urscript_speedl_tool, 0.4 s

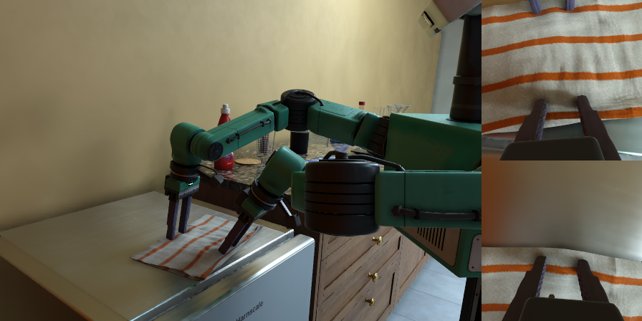R -140 372 871, -13 99 7, 46 0 89, 36. L -12 370 804, -46 85 24, 47 0 88, 36. Camera 387, 1 22 98, 100 -4 0

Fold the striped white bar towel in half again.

speedl(in_tool([0.000, 0.000, 0.003, 0.02, -0.01, 0.02]), a=5) # right
rq_move(164) # right
speedl(in_tool([-0.001, -0.002, 0.000, -0.01, 0.00, 0.00]), a=5) # left
rq_move(165) # left
